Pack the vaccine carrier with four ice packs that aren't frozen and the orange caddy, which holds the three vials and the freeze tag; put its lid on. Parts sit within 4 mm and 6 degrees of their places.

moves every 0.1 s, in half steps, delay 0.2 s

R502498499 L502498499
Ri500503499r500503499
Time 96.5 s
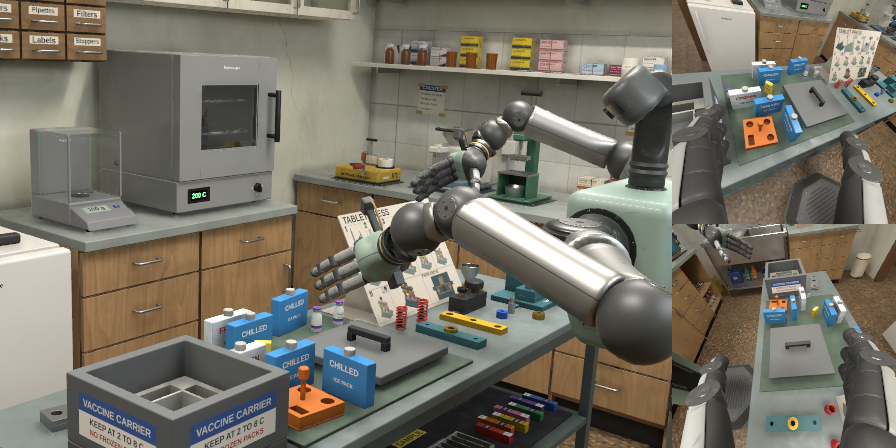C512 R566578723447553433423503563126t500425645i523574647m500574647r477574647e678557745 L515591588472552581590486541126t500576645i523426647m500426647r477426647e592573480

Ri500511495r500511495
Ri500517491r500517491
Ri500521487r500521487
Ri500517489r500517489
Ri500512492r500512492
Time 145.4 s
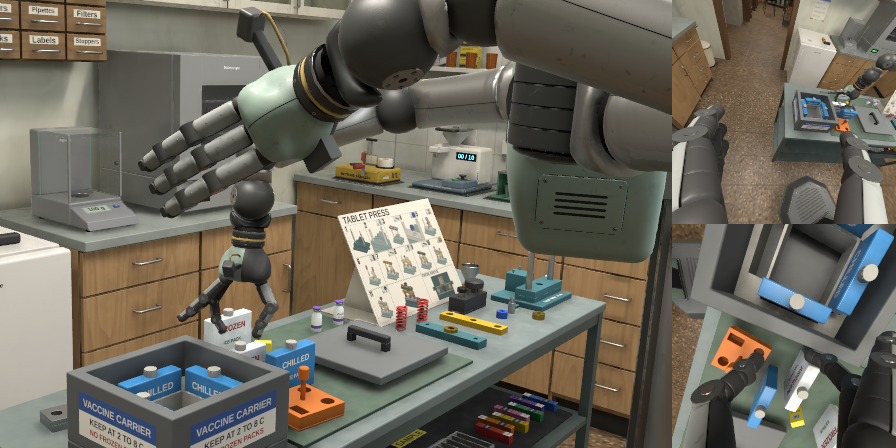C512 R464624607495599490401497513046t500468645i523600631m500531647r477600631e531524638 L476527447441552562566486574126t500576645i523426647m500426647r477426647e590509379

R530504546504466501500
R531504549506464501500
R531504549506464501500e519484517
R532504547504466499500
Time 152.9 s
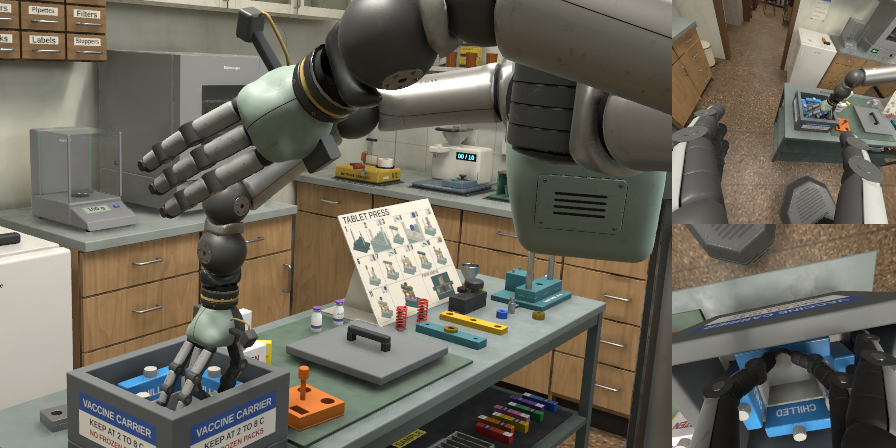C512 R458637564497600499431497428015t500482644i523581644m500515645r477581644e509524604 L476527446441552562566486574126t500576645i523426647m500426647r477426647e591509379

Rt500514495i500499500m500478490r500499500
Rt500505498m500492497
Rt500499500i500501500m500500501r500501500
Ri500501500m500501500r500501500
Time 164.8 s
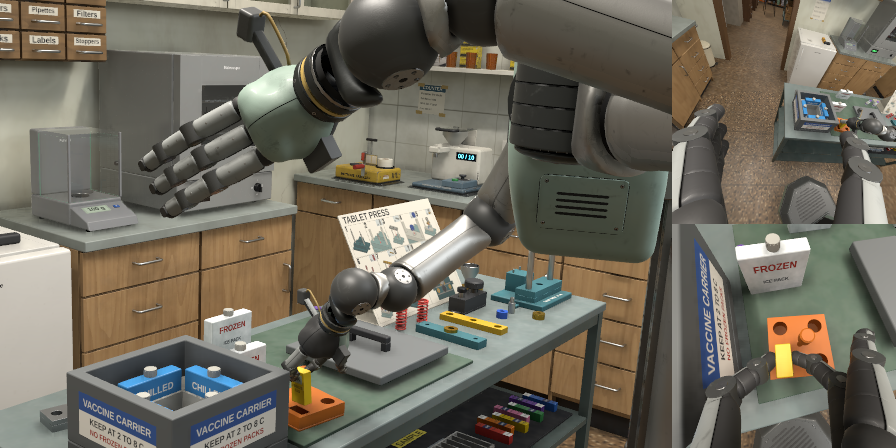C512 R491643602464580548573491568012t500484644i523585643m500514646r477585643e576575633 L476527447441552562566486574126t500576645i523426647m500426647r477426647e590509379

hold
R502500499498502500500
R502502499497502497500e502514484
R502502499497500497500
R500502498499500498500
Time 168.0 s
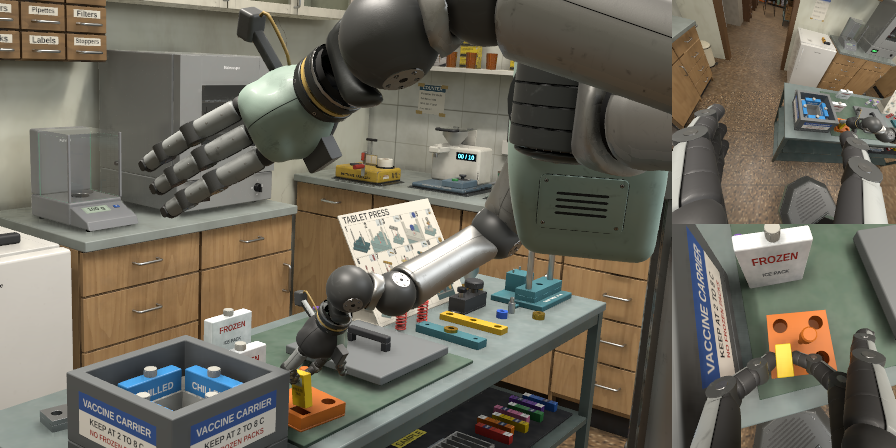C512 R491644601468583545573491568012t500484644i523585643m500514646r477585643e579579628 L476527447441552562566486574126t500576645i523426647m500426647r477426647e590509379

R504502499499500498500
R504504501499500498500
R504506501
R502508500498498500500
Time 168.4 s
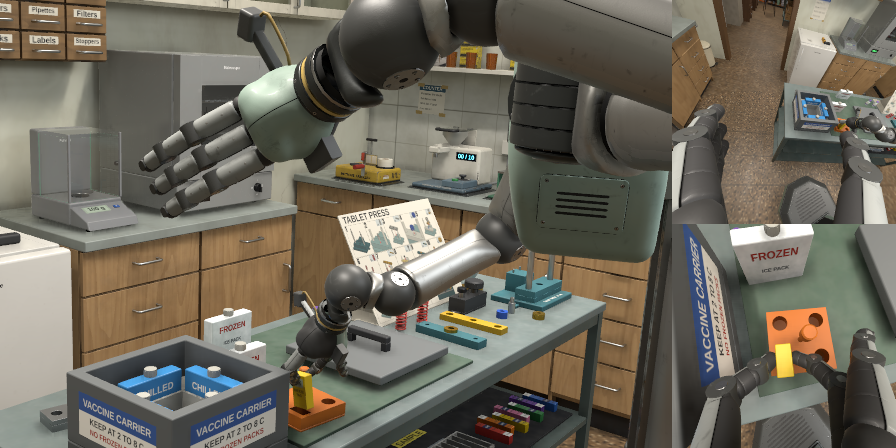C512 R492645601470585544573491568012t500484644i523585643m500514646r477585643e581581626 L476527446441552562566486574126t500576645i523426647m500426647r477426647e590509379

R502508500
R502510499
R501510502
R503498503
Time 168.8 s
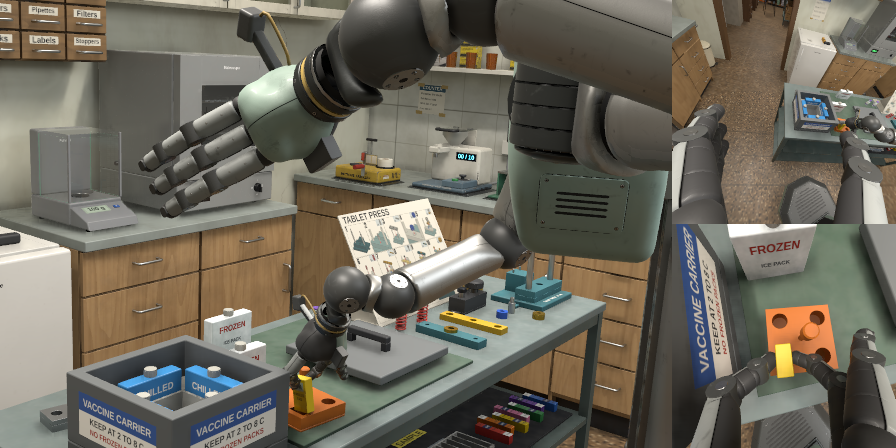C512 R492646601470586542572491569012t500484644i523585643m500514646r477585643e583583624 L476527446441552562566486574126t500576645i523426647m500426647r477426647e590509379

hold
hold
hold
R502500500
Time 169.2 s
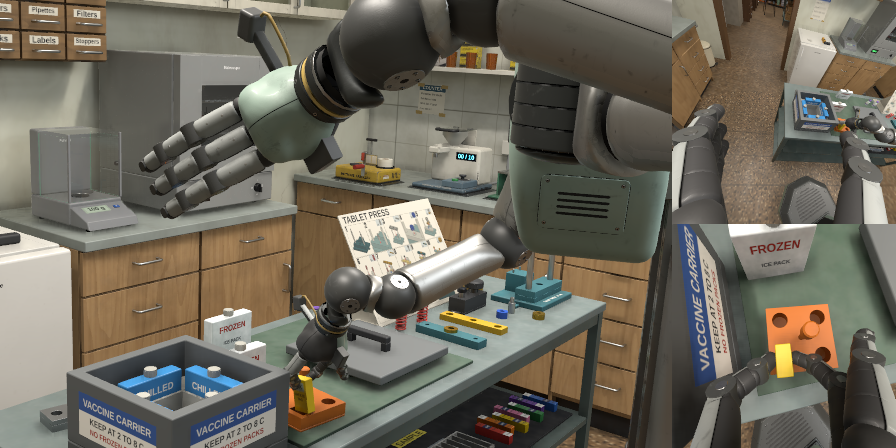C512 R492646601470586542572491569012t500484644i523585643m500514646r477585643e583583624 L476527446441552562566486574126t500576645i523426647m500426647r477426647e590509379

hold
R502498500501500502500
R500494500502500507500
R500490500504500509500
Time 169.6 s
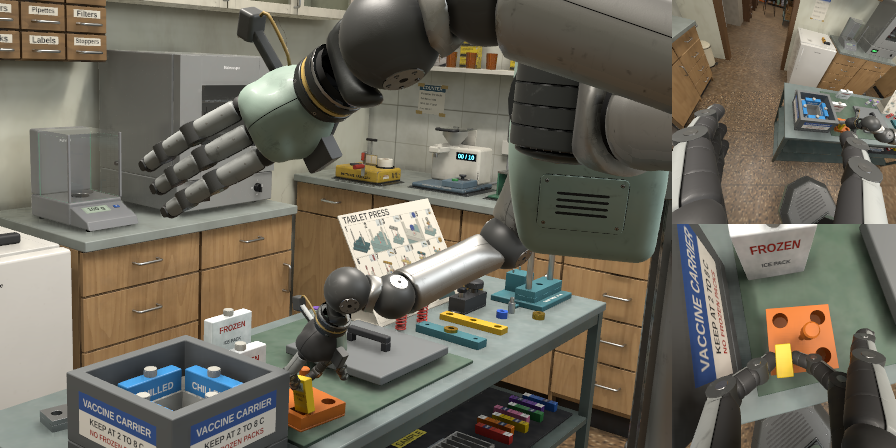C512 R492646601470586542572491569012t500484644i523585643m500514646r477585643e582583624 L476527446441552562566486574126t500576645i523426647m500426647r477426647e590509379

R502488499505500512500
R504488501507500514500
R503490503507500514500
R503492503506500510500
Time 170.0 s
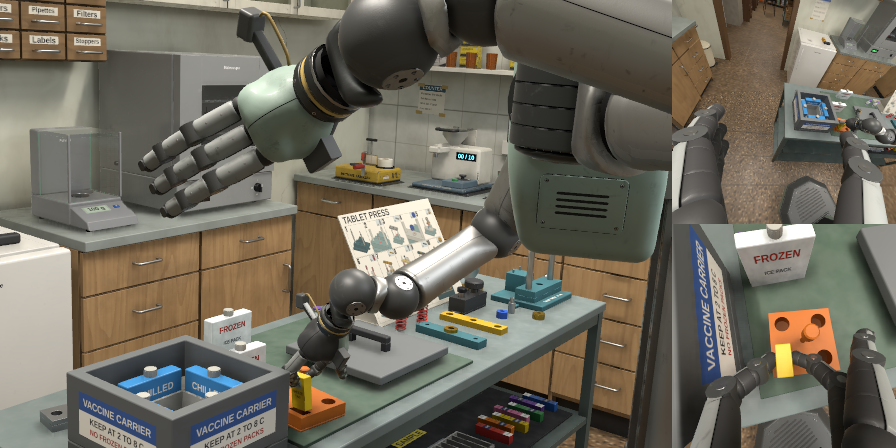C512 R492645600465582545572494569012t500484644i523585643m500514646r477585643e578578629 L476527447441552562566486574126t500576645i523426647m500426647r477426647e590509379

R504496501
hold
hold
hold
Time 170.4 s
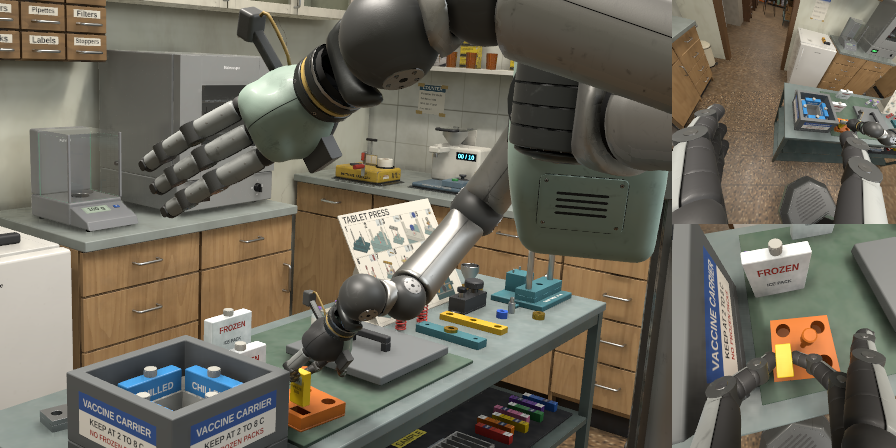C512 R492643601459577548573496568012t500484644i523585643m500514646r477585643e570571635 L476527447441552562566486574126t500576645i523426647m500426647r477426647e590509379

hold
hold
R502500500e495504495
R502502500e492504492
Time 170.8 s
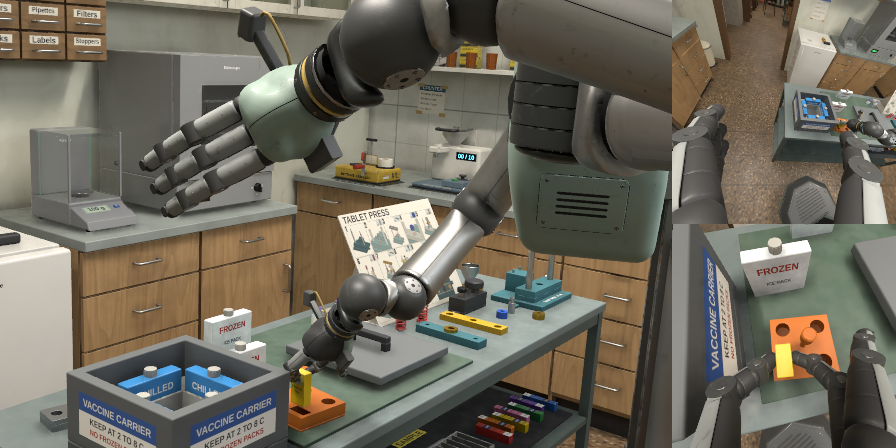C512 R492643601459577548573496568012t500484644i523585643m500514646r477585643e570571635 L476527447441552562566486574126t500576645i523426647m500426647r477426647e590509379

R502504500502500500500e491502494
R502506500e491502496
R504508501502498500500e494506492
R502508500e500508492
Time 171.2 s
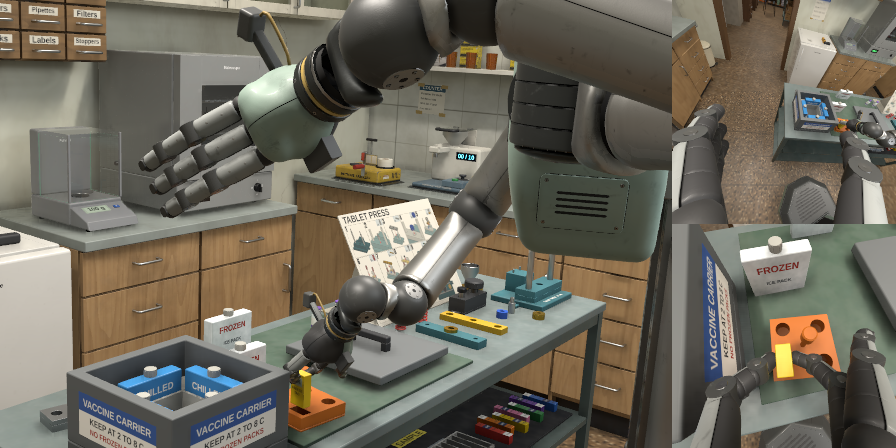C512 R492644601459577549573495568012t500484644i523585643m500514646r477585643e569572634 L476527446441552562566486574126t500576645i523426647m500426647r477426647e590509379

R502510500
R501510502
R503508503
R504510501
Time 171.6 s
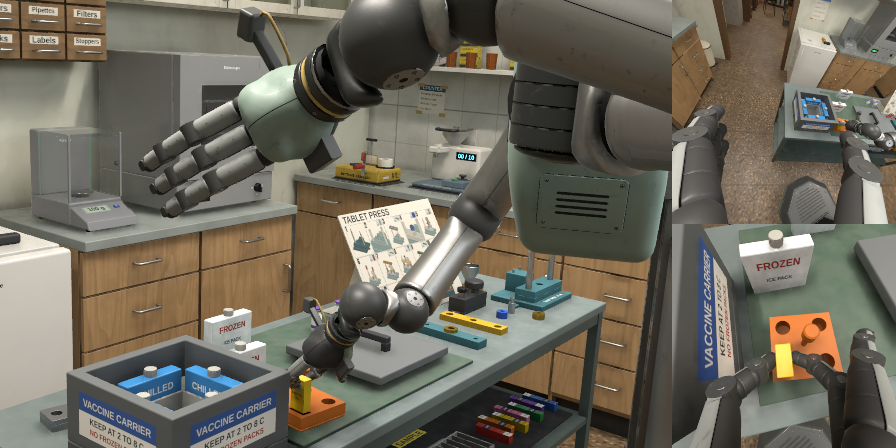C512 R492646601458577549572495569012t500484644i523585643m500514646r477585643e569573632 L476527447441552562566486574126t500576645i523426647m500426647r477426647e590509379

R502510500
R502508500
R502508500
R502510500
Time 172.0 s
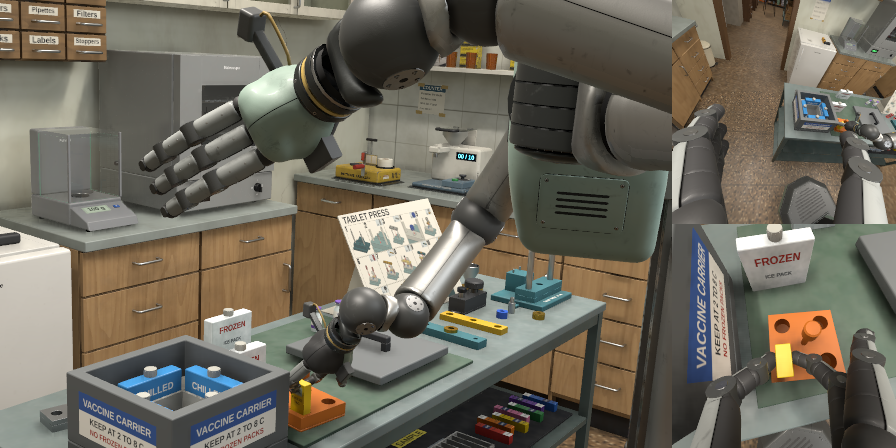C512 R492649601458577549572495569012t500484644i523585643m500514646r477585643e570574631 L476527447441552562566486574126t500576645i523426647m500426647r477426647e590509379

R502510500
R502510500e506514485
R502510500e508516483
R504510501e507512487
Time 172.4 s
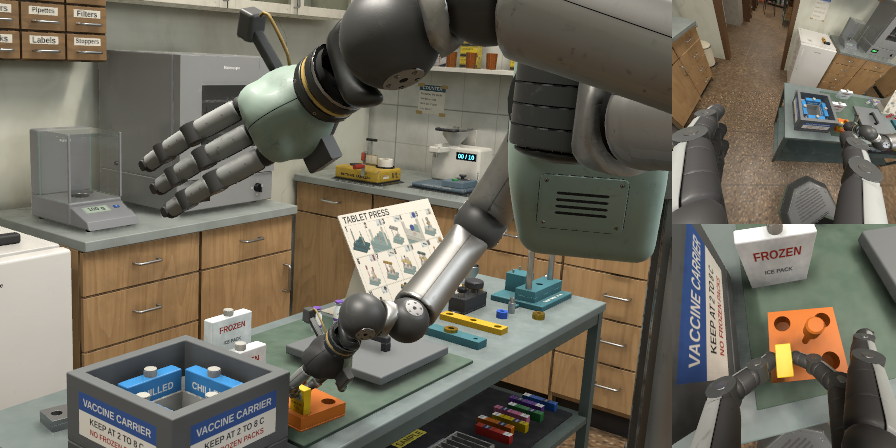C512 R492651601458577549572495569012t500484644i523585643m500514646r477585643e571576630 L476527447441552562566486574126t500576645i523426647m500426647r477426647e590509379

Re504508491
R501502502
R501502502
hold
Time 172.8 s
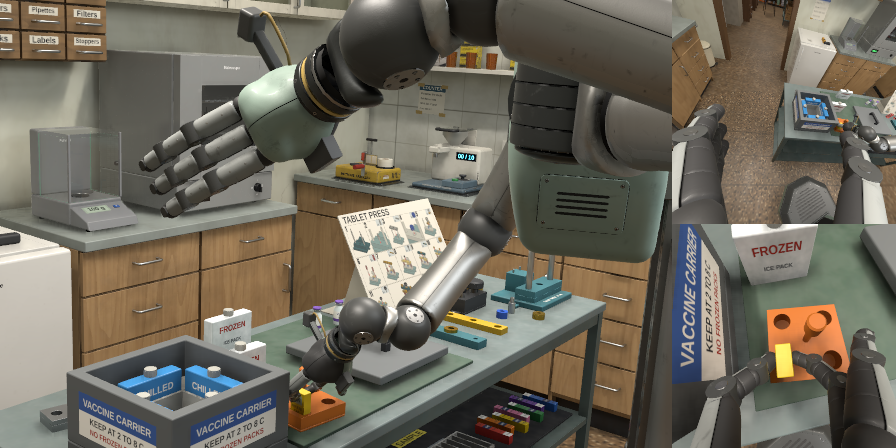C512 R492652601458577549572495569012t500484644i523585643m500514646r477585643e573579627 L476527446441552562566486574126t500576645i523426647m500426647r477426647e590509379

Rt500512495m500480491
Rt500506498i500502499m500490497r500502499
R501500502t500499500i500501500m500499500r500501500
Rm500501500
Rt500499500
Rt500499500i500499500m500500499r500499500
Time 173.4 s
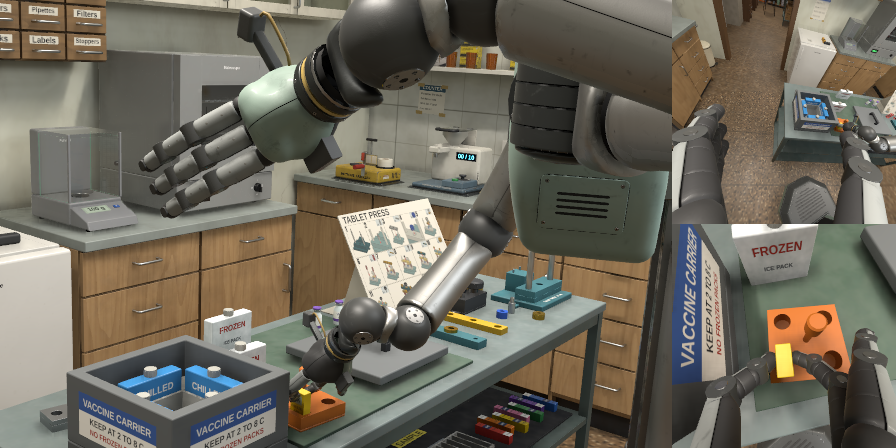C512 R492652601458577549572495569013t500484644i523585642m500515646r477585642e573579627 L476527446441552562566486574126t500576645i523426647m500426647r477426647e590509379

R502498500t500498500i500502499m500502500r500502499
Rt500494500i500503498m500506500r500503498
Rt500490500i500511493m500511500r500511493
R504488501t500489500i500511492m500511500r500511492
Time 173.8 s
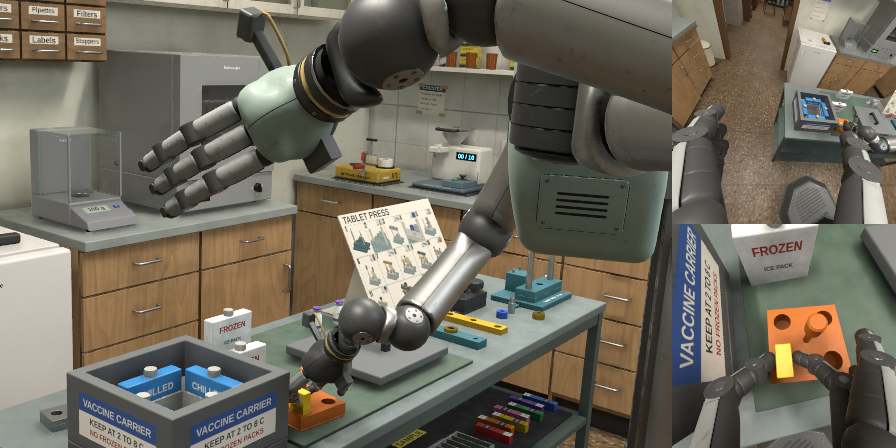C512 R492653601458577549572495569017t500482644i523585642m500516646r477585642e573579627 L476527447441552562566486574126t500576645i523426647m500426647r477426647e590509379

R503474503i500509493r500509493
R501454502i500505496r500505496
R500436500i500506495r500506495
R500420500i500507494r500507494
